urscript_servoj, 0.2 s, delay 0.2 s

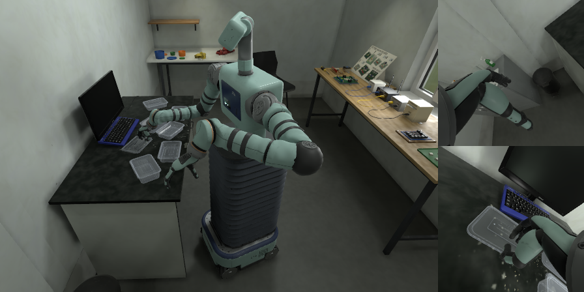R joints 7 30 -2 100 26 -88 91, 463 -408 41, 13 8 -99, 63 -78 2, 7, tips 15 26 90, 15 53 92, 5 37 62. L joints 38 91 -26 134 89 -84 83, 420 301 303, 0 0 -100, -100 0 0, 81, tips 13 10 103, 18 -89 104, 3 -90 105. Torso joints 281. Base. Camera 562 919 881, -33 -75 -57, -91 41 0
servoj([0.1307, 0.5151, -0.0362, 1.7514, 0.4552, -1.5407, 1.5808]) # right
rq_move(234) # right
set_thumb([0.015, 0.026, 0.090]) # right
set_index([0.015, 0.053, 0.092]) # right
set_middle([0.005, 0.037, 0.062]) # right
servoj([0.6611, 1.5807, -0.4525, 2.3331, 1.5532, -1.4626, 1.4544]) # left
rq_move(0) # left
set_thumb([0.013, 0.010, 0.103]) # left
set_index([0.018, -0.089, 0.104]) # left
set_middle([0.003, -0.090, 0.105]) # left
set_torso([0.281])
set_base([0.000, 0.000, 0.0000])

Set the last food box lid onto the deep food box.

servoj([0.1290, 0.5183, -0.0360, 1.7447, 0.4537, -1.5298, 1.5771]) # right
set_index([0.015, 0.053, 0.091]) # right
set_middle([0.003, -0.089, 0.105]) # left
